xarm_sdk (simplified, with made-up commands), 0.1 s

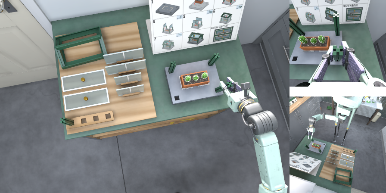R 746 -281 127, 74 13 -66, 13 -99 -6, 19. Base. Camera 519 84 1035, 22 -2 -98, -8 -100 1
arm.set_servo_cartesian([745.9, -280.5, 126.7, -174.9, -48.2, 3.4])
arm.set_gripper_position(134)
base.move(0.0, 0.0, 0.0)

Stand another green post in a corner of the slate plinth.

arm.set_servo_cartesian([749.1, -277.8, 124.7, -178.2, -46.3, 5.9])
arm.set_gripper_position(71)
